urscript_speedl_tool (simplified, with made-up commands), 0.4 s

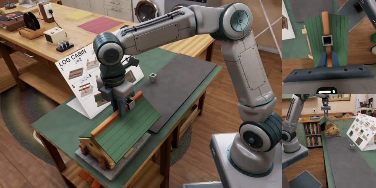R -99 478 494, 0 100 1, 79 0 -61, 15. Camera 721, -4 64 77, 100 6 0

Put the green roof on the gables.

speedl(in_tool([-0.003, 0.000, 0.017, 0.00, 0.00, 0.00]), a=5)
rq_move(255)
